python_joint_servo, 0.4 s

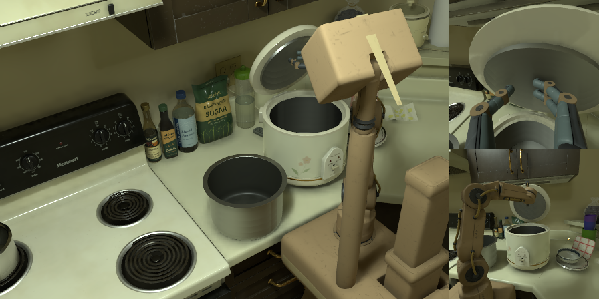R joints 40 3 95 73 65 -24, 471 -101 408, 96 27 -6, 27 -96 0, 28, tips 0 -22 122, 10 20 123, -10 21 123. Torso joints 465. Camera -679 805 1133, 71 -38 -59, -52 -85 -7
arm.servo_j([0.696, 0.050, 1.652, 1.281, 1.136, -0.424])
arm.gripper.move(0.028)
arm.move_thumb(0.000, -0.022, 0.122)
arm.move_index(0.010, 0.020, 0.123)
arm.move_middle(-0.010, 0.021, 0.123)
torso.move(0.465)

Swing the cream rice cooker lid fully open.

arm.servo_j([0.534, 0.267, 1.302, 1.317, 0.890, -0.222])
arm.gripper.move(0.030)
arm.move_thumb(0.000, -0.022, 0.123)
arm.move_index(0.010, 0.024, 0.124)
arm.move_middle(-0.010, 0.020, 0.123)
